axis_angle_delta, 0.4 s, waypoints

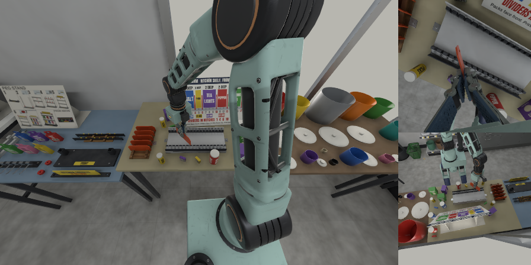R 426 187 937, 0 0 -100, 63 -78 0, 2. Base. Camera -5 130 1476, 62 -4 -78, -7 -100 0

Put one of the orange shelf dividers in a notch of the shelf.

position: 2.2 -13.5 -1.3; rotation: -0.02 0.00 -1.00 25.1; gripper: 0.0
